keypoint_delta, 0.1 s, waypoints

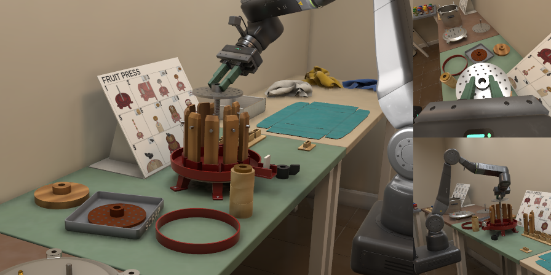R 36 278 1431, -57 61 -55, -69 0 72, 29. Base. Camera 542, 1 28 96, 100 -2 0

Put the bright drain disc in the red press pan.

R501509500479500521520500478 B500500500
